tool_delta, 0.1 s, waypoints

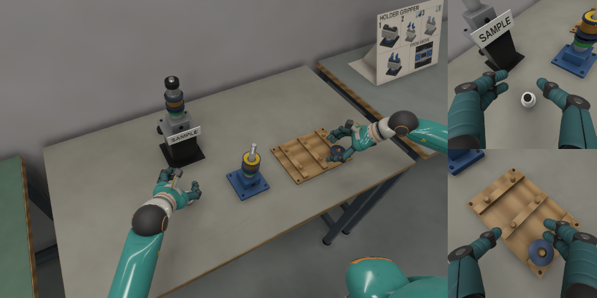R 388 750 607, -53 81 25, 29 -11 95, 67, tips 0 -43 145, 12 42 146, -12 41 147. L -96 697 439, 19 57 80, 91 21 -36, 46, tips 0 32 145, 12 -31 146, -12 -31 147. Base. Camera 824, 2 78 62, 100 -3 0

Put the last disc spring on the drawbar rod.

R469526497500499500501t500500500i500501500m500499500 L501501500500500499499t500500500i500500500 B500500500
